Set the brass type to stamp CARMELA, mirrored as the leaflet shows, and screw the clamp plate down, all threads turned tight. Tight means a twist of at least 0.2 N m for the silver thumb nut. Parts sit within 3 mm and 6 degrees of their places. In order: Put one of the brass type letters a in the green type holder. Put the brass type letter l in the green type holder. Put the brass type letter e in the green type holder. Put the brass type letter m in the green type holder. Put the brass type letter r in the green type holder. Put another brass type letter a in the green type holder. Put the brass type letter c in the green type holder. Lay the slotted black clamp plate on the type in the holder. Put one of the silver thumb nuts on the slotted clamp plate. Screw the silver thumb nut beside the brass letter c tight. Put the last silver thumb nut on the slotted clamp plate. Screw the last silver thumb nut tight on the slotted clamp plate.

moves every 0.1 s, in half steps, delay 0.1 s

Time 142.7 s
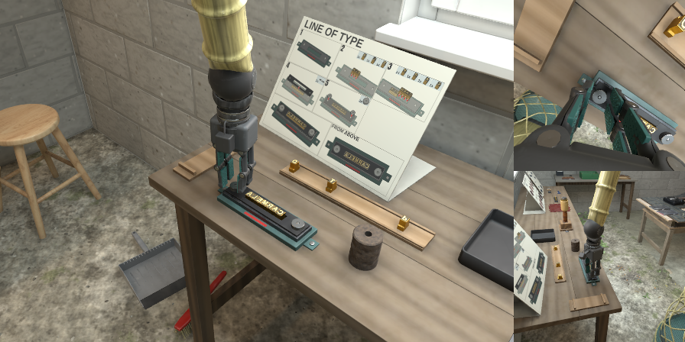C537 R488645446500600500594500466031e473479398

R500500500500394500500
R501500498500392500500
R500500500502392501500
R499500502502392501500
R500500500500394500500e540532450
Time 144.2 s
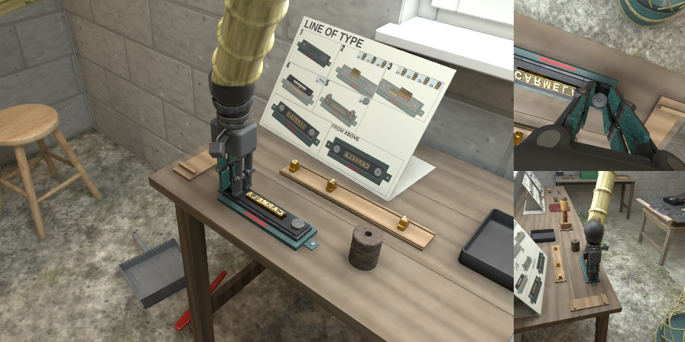C537 R488647446500600500423500564023e499500366

hold
hold
R498498499502546501500e495494507
R497500501502592501500
R497498501500606500500e482478529
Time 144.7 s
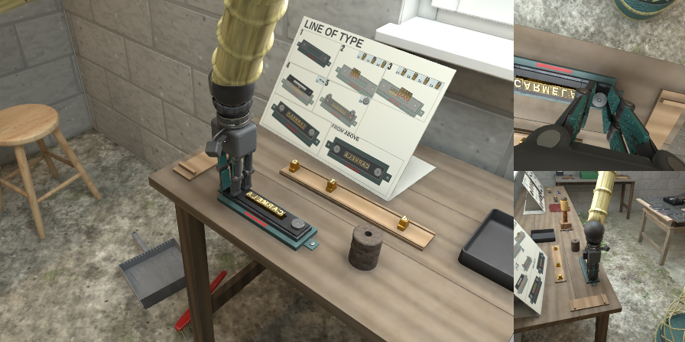C537 R488647446500600501440499580022e499500367

R497498501500604500500
R497498501500606500500
R497498501500606500500
R497498501500606500500e471472541
R497498501499610502500
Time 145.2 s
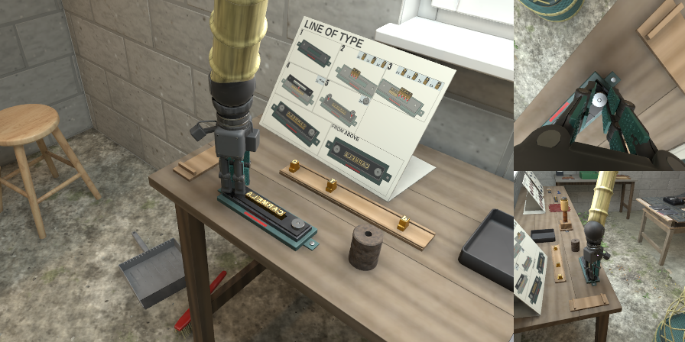C537 R488647446500600501546499589022e491490378

R497498501499610502500
R497498501498610499500
R497498501498610499500
R497498501497610501500
R497500501499610502500e457482548
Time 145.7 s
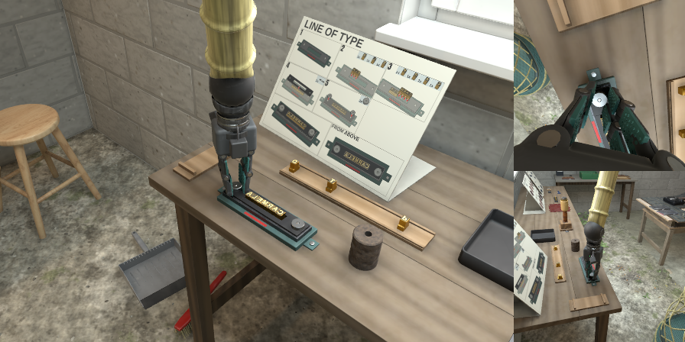C537 R488647446500600500599500514022e482484390

R497500501500610500500
R497500501498608499500e458486546
R497500501497610501500
R497498501500610500500
R497500501498608499500
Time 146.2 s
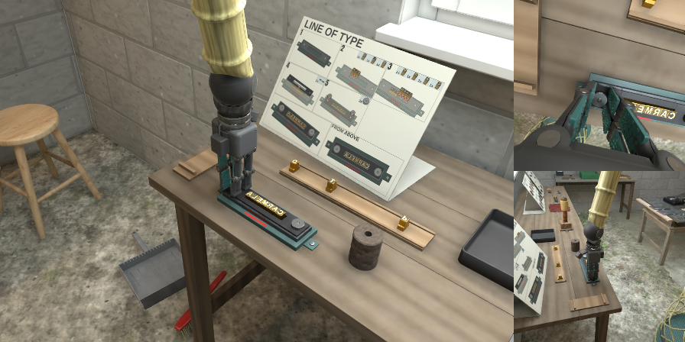C537 R488647446500600500551500414022e468479404

R497500501498608499500
R497500501500610500500
R497500501500610500500
R497500501497610501500
R497500501497610501500
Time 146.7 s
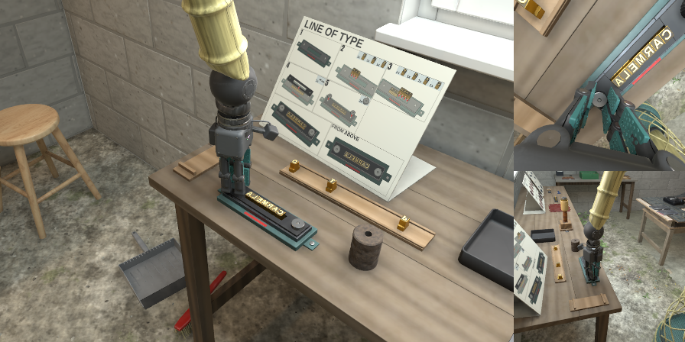C537 R488647446500600500460500408022e459479413

R497500501498608499500e463502533
R497500501498608499500
R497500501500608500500
R497500501500610500500
R497500501498610499500
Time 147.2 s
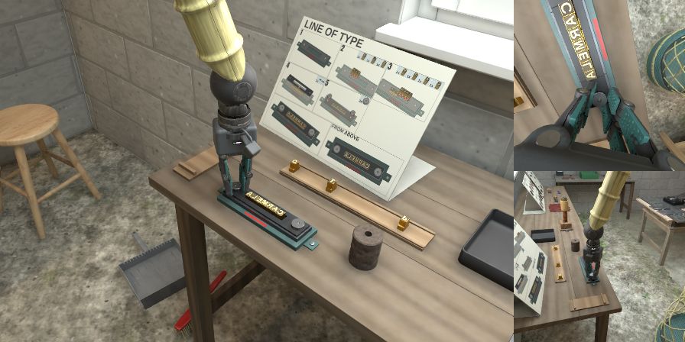C537 R489647446500600501400500490022e448480422

R497500501498610499500
R497500501498608499500
R498500499498610499500
R500500500500482500500
hold
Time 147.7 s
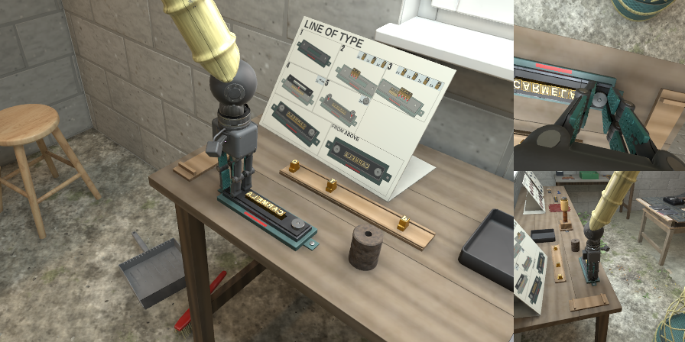C537 R489647446501600500423500564023e435484432

hold
hold
hold
R500500500500504500492
R500500500500510500500
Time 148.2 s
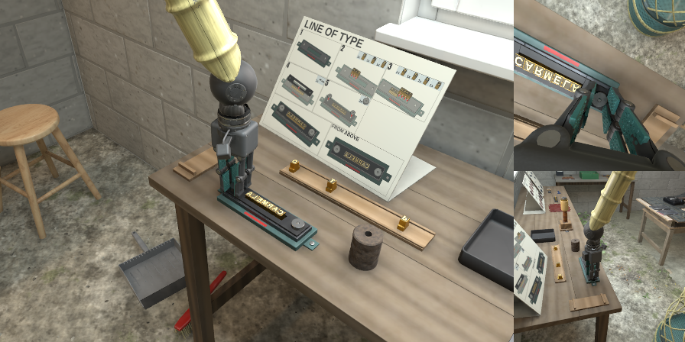C537 R489647446500600501416499554022e437483431

R500500500500512500500
R500500500500512500504
R500500500500514500500
R500500500500514500500
R500500500500512500500
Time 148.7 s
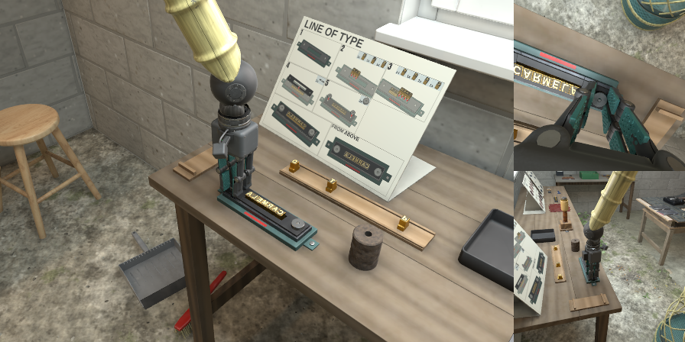C537 R489647446500600501423499563022e436484432

hold
R500500500500506500500
R500500500500506500500
R500498500498506499500
R500498500498506499500
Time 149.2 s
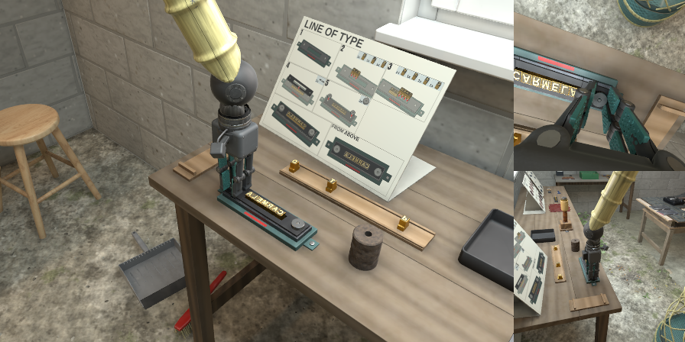C537 R489647446500600500426499567022e434484433

R500500500500506500500
R498500499501506498500
R500500500500500500500
hold
hold
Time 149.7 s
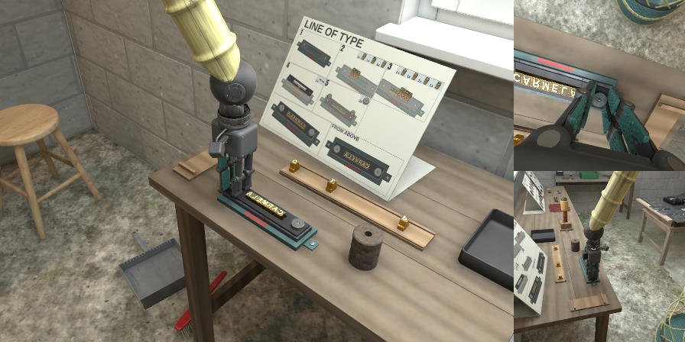C537 R489647446500600500427500568022e434484433

hold
hold
R500500500500498500510
R500500500500498500505
R500500500500500500500
hold
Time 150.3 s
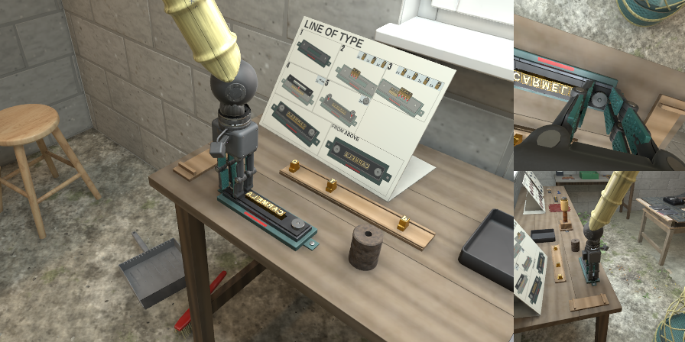C537 R489648446500600500427499568028e434485433

R498496499
R498488499
R500474500500500500540
R500452500500500500540
R497430501501500498540
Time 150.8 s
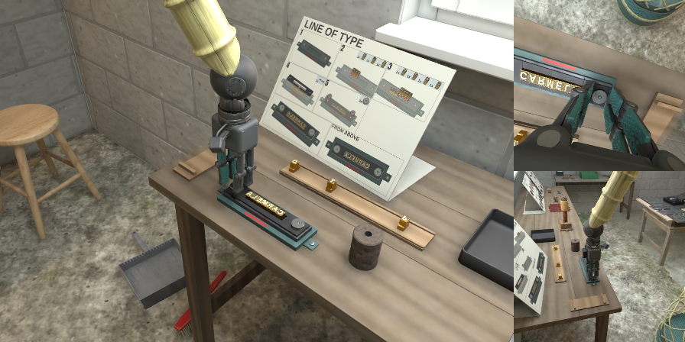C537 R489642446500600500427499568048e431480432

R495416497506500495500
R493416493511500491500
R492432490515500486500
R489452488519500484500
R488472489519500484500
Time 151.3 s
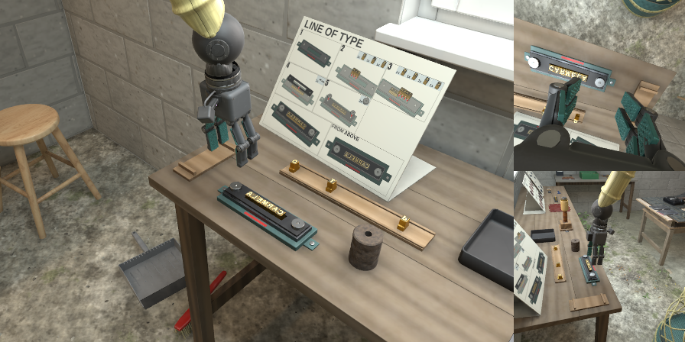C537 R487622444511599512427500568070e431458417

R490484490517500485500
R491494489514500488500
R493496493512500489500
R494496498510500492500
R496496499508500496500
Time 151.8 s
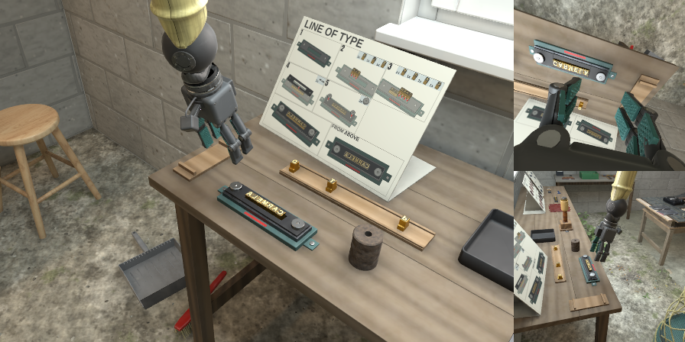C537 R485620441522595524427499568070e458453389

hold
hold
hold
hold
hold
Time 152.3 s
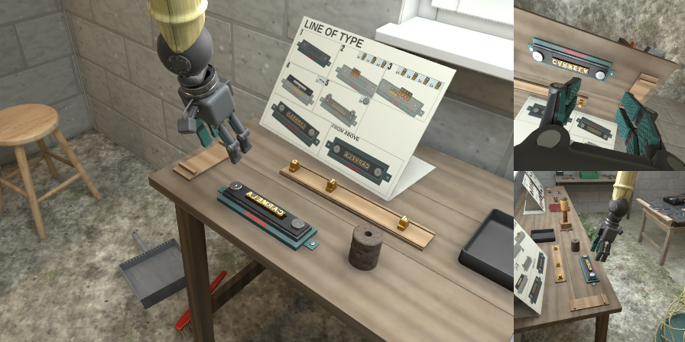C537 R484620441522594526427499568069e462454385

hold
R500500500
hold
hold
hold
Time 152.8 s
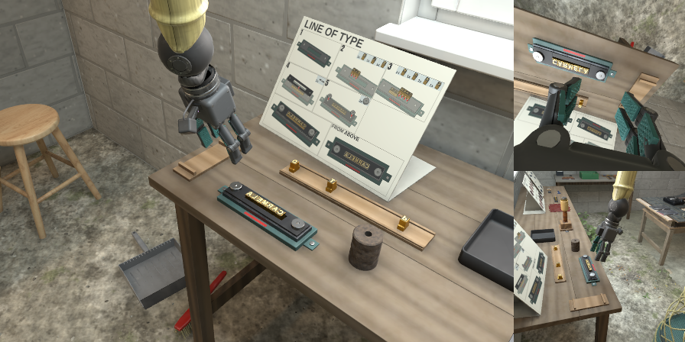C537 R484620441522594526427499568070e462454385

R500500500
hold
hold
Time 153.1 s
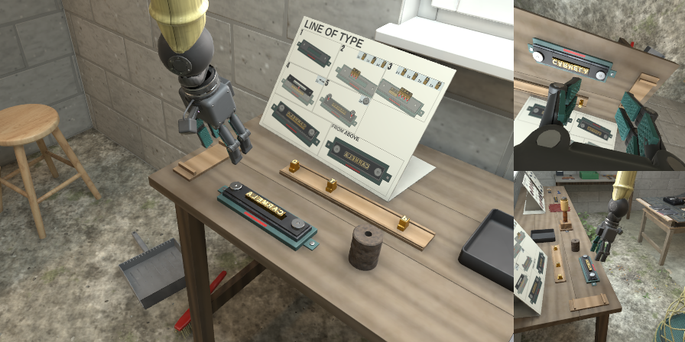C537 R484620441522594526427499568069e462454385

hold
hold
hold
hold
hold
hold
hold
hold
hold
hold
R498500499
done
